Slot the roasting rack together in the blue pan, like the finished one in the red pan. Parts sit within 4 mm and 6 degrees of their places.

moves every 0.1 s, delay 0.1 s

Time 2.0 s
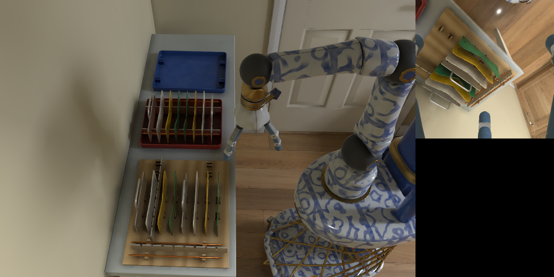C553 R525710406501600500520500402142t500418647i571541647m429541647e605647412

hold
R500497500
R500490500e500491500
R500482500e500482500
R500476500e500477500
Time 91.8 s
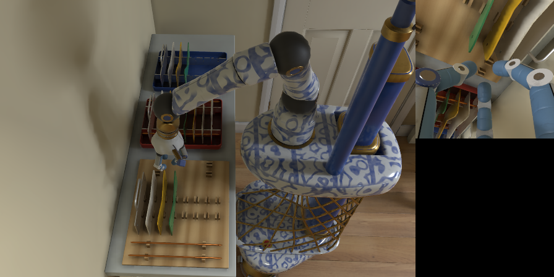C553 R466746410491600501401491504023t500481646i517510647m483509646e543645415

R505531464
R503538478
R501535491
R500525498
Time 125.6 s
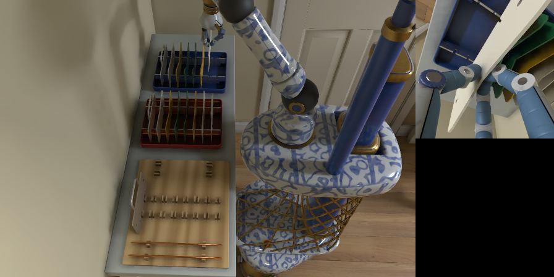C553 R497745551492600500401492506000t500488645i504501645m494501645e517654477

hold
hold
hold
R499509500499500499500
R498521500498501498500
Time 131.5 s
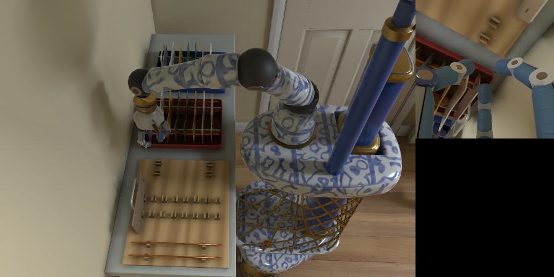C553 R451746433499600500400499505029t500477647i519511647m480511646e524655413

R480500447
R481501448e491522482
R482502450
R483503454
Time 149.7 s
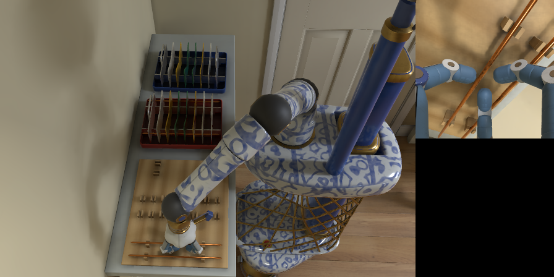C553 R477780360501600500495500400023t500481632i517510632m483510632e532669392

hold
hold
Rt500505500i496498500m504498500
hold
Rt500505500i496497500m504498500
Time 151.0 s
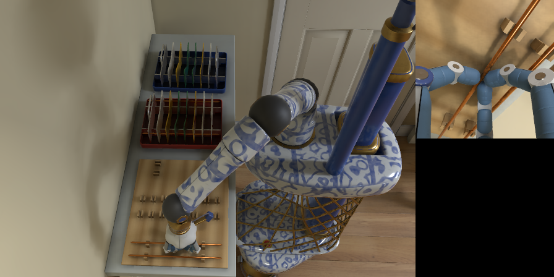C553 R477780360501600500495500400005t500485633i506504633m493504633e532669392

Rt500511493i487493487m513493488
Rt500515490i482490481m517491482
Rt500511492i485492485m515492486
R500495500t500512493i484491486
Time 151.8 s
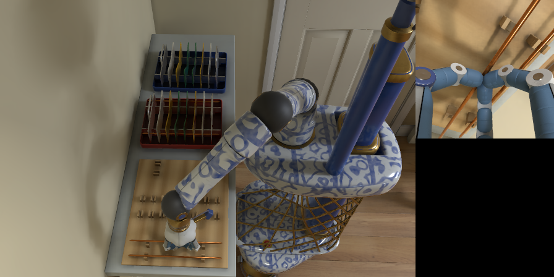C553 R477775360501600500495500400000t500489631i505503632m494503632e533666393

R500458502
R502454509
R505456521
R508466535500500500500
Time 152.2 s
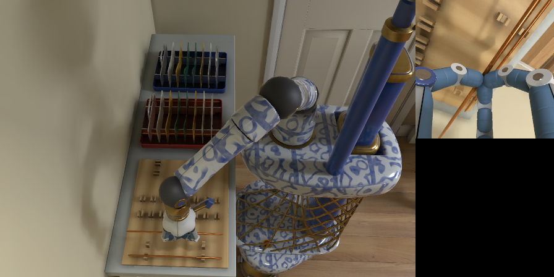C553 R477759361501600500495500400000t500489631i505503632m494503632e538658398

R510480547
R512491553e514476530
R512497555501500500500
R513499555
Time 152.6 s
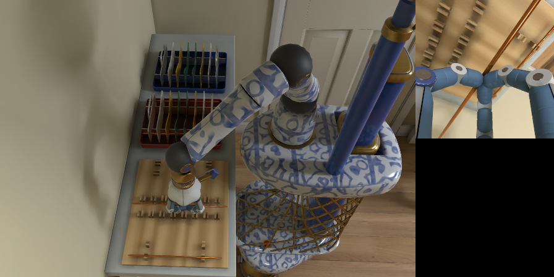C553 R482749379500600499495499400000t500489631i505503632m494503632e544646411

R513500556501501500500
R513500556
R512500556
R512500556
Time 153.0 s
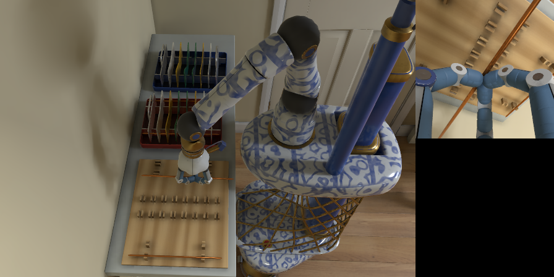C553 R487749402500600499494499400000t500489631i505503632m494503632e548639426

R512499556
R513499556
R513500556
R513500556
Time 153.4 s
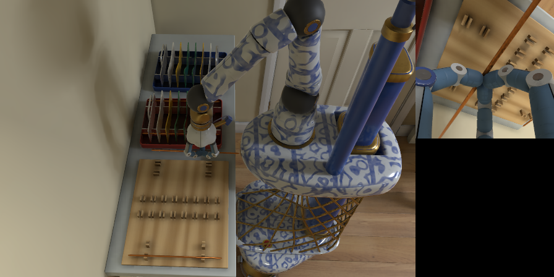C553 R493749425500600498494498400000t500489631i505503632m494503632e553634441

R512499556502501500500
R512499556
R513500556
R513500557e514500524
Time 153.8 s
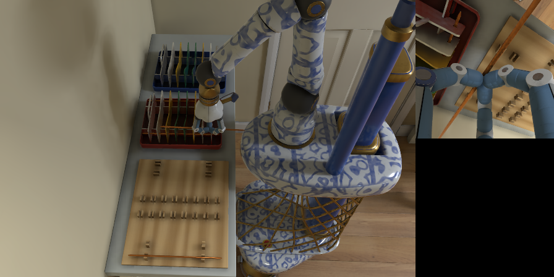C553 R499749447500600499494499400000t500489631i505503632m494503632e559633453

R513500557
R513500557
R514499556
R517499555502501500500
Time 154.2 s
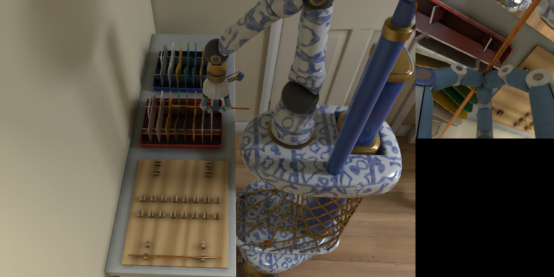C553 R505749470500600498494498400000t500489631i505503632m494503632e565633462

R522499554
R526500553
R529500551
R532499548e518504513
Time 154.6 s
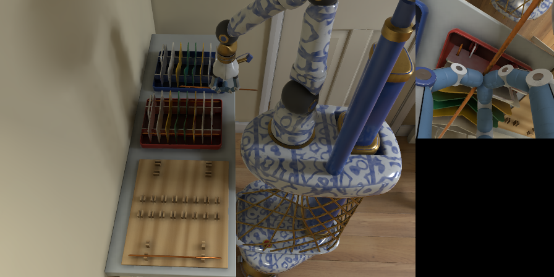C553 R514749492499600498493498400000t500489631i505503632m494503632e570634466

R536499545e522505514
R539499544
R539499543
R539499543
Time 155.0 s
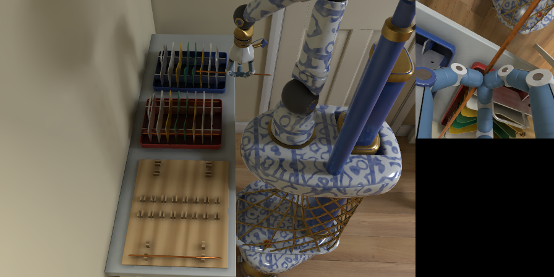C553 R528749510499600498493498400000t500489631i505503632m494503632e579636472

R539498544
R537503541
R533511535
R524522525502500499500
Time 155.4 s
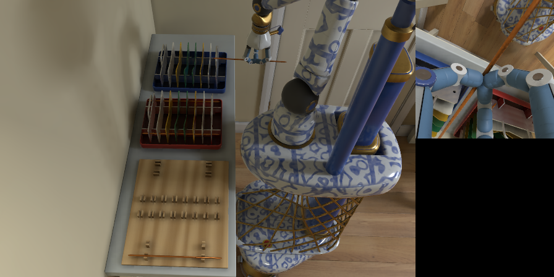C553 R544750527498600498493498400000t500489631i505503632m494503632e590640479

R513533513
R504536505e497511525
R500530502
R500518501
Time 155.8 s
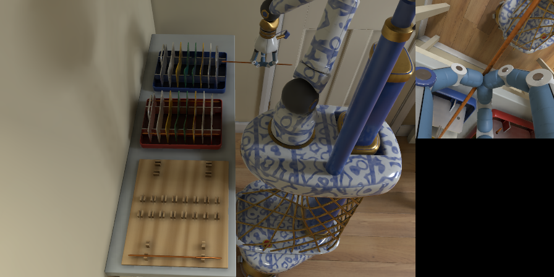C553 R550763533499600498494498400000t500489631i505503632m494503632e594646490

R500507500
R500501500
hold
hold
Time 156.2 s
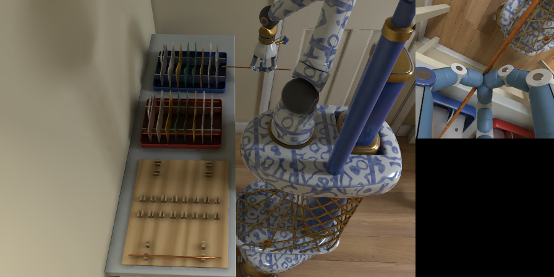C553 R550768533499600499493499400000t500489631i505503632m494503632e593648493

R500506494
R499512487500500499500
R498516482
R497517481500500498500
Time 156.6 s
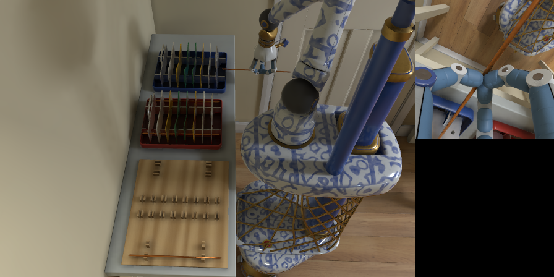C553 R550770531500600499493499400000t500489631i505503632m494503632e592648494

R497514485
R495509491
R492504496
R490501499
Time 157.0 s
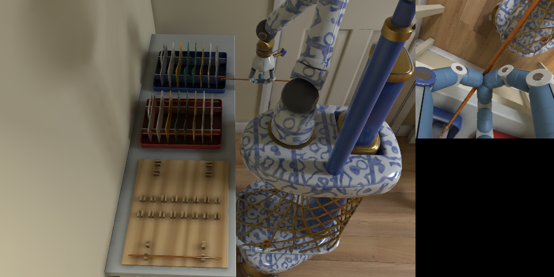C553 R549776525502600499493499400000t500489631i505503632m494503632e588648496

R489499501
R490499501
R490500500
R491500500e493501503
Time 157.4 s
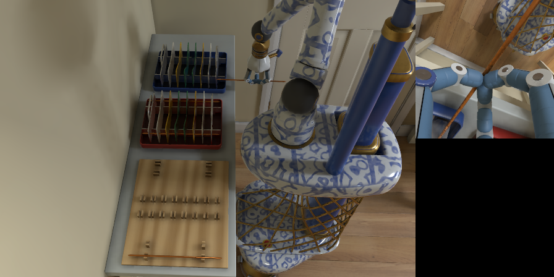C553 R545776525502600499493499400000t500489631i505503632m494503632e586649498

R494500500e495500502
Re498500501
hold
hold
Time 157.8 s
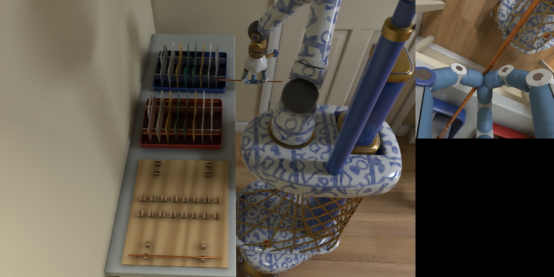C553 R542776525502600499493499400000t500489631i505503632m494503632e584649499

R489499501
R478499502
R471500502
R470500502e483506511
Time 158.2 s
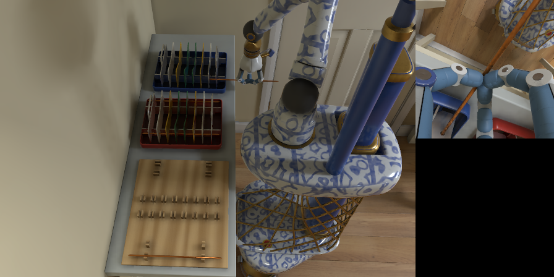C553 R536776525502600499493499400000t500489631i505503632m494503632e582650501

R470500502499500501500e482506511
R470499502e483507510
R472499501e485507510
R477500501
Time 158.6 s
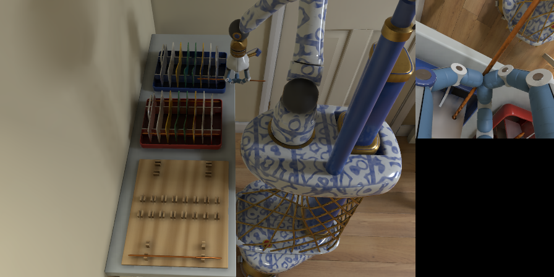C553 R524776526502600498493498400000t500489631i505503632m494503632e575653506

R487500501
R495500500
hold
hold
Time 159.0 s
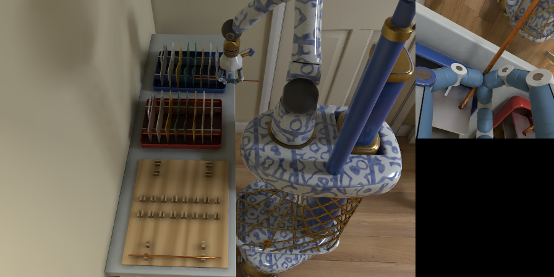C553 R519776526502600498493498400000t500489631i505503632m494503632e571654509

Rt500512491i483490483
Rt500508494i489494489m511494489
Rt500499499i502501497m499501497
Rt500492501i511506500m490506500
Rt500491502i512506501m489506501
Rt500493502i509505502m491505502
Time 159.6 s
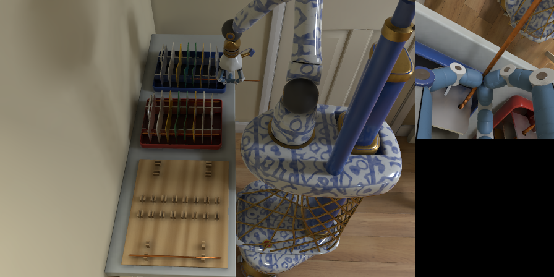C553 R519776526502600498493499400006t500486631i508505631m492505630e571654509

hold
Rt500499500m498501501
Rt500500499
hold
Rt500501500
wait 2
R511497500
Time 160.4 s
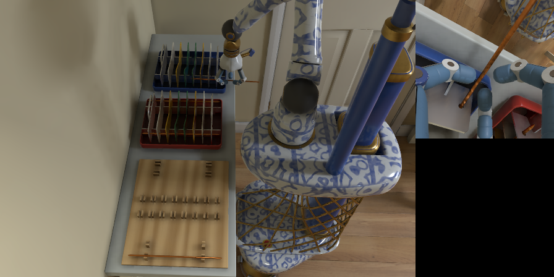C553 R519776526502600498493499400023t500480632i517510632m483510633e572654509

R523494498
R536494495500500501500
R545497491501499502500
R551500488501498502500e529486472
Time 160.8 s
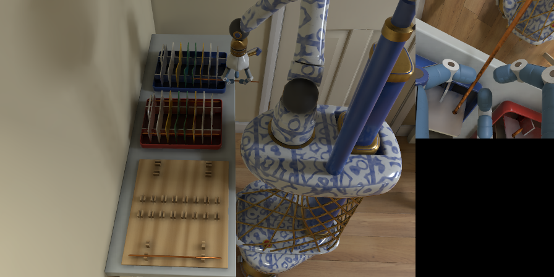C553 R527775525501600499493499400023t500481632i517510632m483510633e578651504

R553502486500497503500e529488471
R548505488500497503500
R539508490500498502500
R519512494
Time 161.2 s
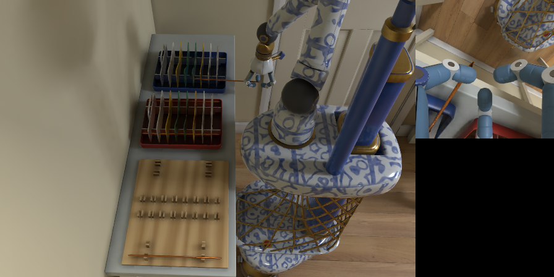C553 R548775520496600499497499400023t500481632i517510632m483510633e590646493

R500514498
R487510501
R481504502500500500500
R475499502500499501500
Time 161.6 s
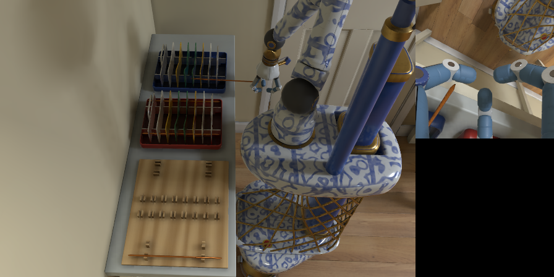C553 R551780519495600499498499400023t500481632i517510632m483510633e591648495

R469498502500498501500
R465498502500498502500e482503511
R465499502500498502500
R469499502501497503500
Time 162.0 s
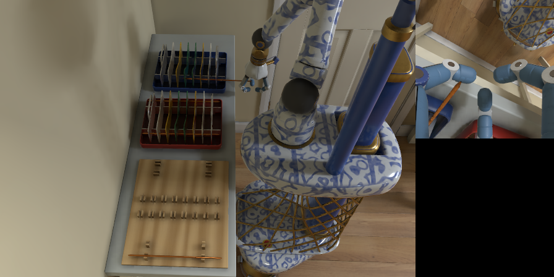C553 R539780520494600499500499400023t500481633i517510632m483510633e585650500

R475499502502495505500
R481500502502493506500
R486500502502492507500
R489501502502492507500
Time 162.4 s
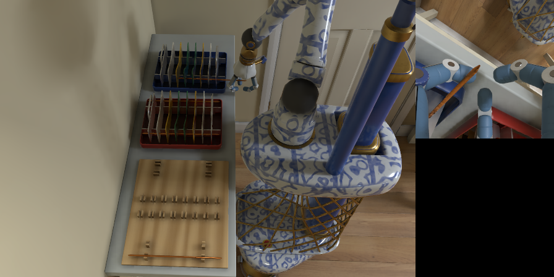C553 R528780520488599500507501400023t500481633i517510632m483510633e581652504

R490501502502492507500
R489501502502491507500
R488500502503491507500
R489500502503492507500
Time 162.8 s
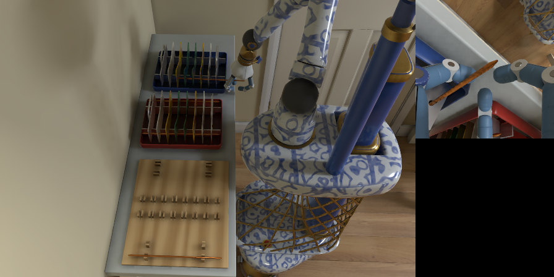C553 R523780521478598501519505402023t500481633i517510632m483510633e584654506

R489501502502493506500
R491501502501494505500
R492500501501495504500
R491500500
